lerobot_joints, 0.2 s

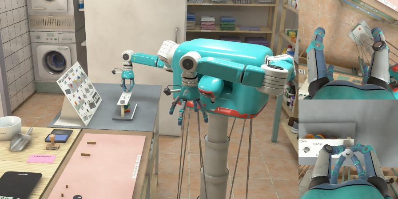R joints -59 24 75 87 -114 95 -58, -214 -680 121, 5 -1 -100, -94 35 -5, 21, tips 0 -18 122, 17 0 122, 0 16 122, -17 0 122. L joints 93 29 -66 92 -83 97 -8, 418 24 330, 0 0 -100, 0 -100 0, 126, tips 0 73 123, 73 0 123, 0 -73 123, -73 0 123. Torso joints 586. Base. Camera 1643 571 902, -81 -47 -35, -51 86 0
{"right_j1.pos": -59.4, "right_j2.pos": 24.2, "right_j3.pos": 74.6, "right_j4.pos": 87.5, "right_j5.pos": -114.2, "right_j6.pos": 94.7, "right_j7.pos": -57.8, "right_grip.pos": 17, "right_thumb_x.pos": 0.0, "right_thumb_y.pos": -18.0, "right_thumb_z.pos": 122.1, "right_index_x.pos": 17.2, "right_index_y.pos": 0.0, "right_index_z.pos": 121.6, "right_middle_x.pos": 0.0, "right_middle_y.pos": 16.4, "right_middle_z.pos": 121.6, "right_ring_x.pos": -17.3, "right_ring_y.pos": 0.0, "right_ring_z.pos": 121.6, "left_j1.pos": 93.3, "left_j2.pos": 28.9, "left_j3.pos": -66.1, "left_j4.pos": 91.6, "left_j5.pos": -83.3, "left_j6.pos": 97.4, "left_j7.pos": -7.8, "left_grip.pos": 100, "left_thumb_x.pos": 0.0, "left_thumb_y.pos": 72.7, "left_thumb_z.pos": 123.1, "left_index_x.pos": 72.8, "left_index_y.pos": 0.0, "left_index_z.pos": 123.1, "left_middle_x.pos": 0.0, "left_middle_y.pos": -72.8, "left_middle_z.pos": 123.1, "left_ring_x.pos": -72.8, "left_ring_y.pos": 0.0, "left_ring_z.pos": 123.1, "t1.pos": 585.8, "forward.pos": 0.0, "left.pos": 0.0, "turn_left.pos": 0.0}

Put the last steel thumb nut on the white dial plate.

{"right_j1.pos": -59.3, "right_j2.pos": 24.2, "right_j3.pos": 74.5, "right_j4.pos": 87.5, "right_j5.pos": -114.3, "right_j6.pos": 94.6, "right_j7.pos": -57.7, "right_grip.pos": 5, "right_thumb_x.pos": 0.0, "right_thumb_y.pos": -1.4, "right_thumb_z.pos": 113.3, "right_index_x.pos": -4.2, "right_index_y.pos": 0.0, "right_index_z.pos": 109.1, "right_middle_x.pos": 0.0, "right_middle_y.pos": -7.1, "right_middle_z.pos": 107.2, "right_ring_x.pos": 6.8, "right_ring_y.pos": 0.0, "right_ring_z.pos": 107.6, "left_j1.pos": 93.4, "left_j2.pos": 28.8, "left_j3.pos": -66.1, "left_j4.pos": 91.5, "left_j5.pos": -83.3, "left_j6.pos": 97.4, "left_j7.pos": -7.8, "left_grip.pos": 100, "left_thumb_x.pos": 0.0, "left_thumb_y.pos": 72.7, "left_thumb_z.pos": 123.1, "left_index_x.pos": 72.8, "left_index_y.pos": 0.0, "left_index_z.pos": 123.1, "left_middle_x.pos": 0.0, "left_middle_y.pos": -72.8, "left_middle_z.pos": 123.1, "left_ring_x.pos": -72.8, "left_ring_y.pos": 0.0, "left_ring_z.pos": 123.1, "t1.pos": 585.8, "forward.pos": 0.0, "left.pos": -0.1, "turn_left.pos": 0.0}
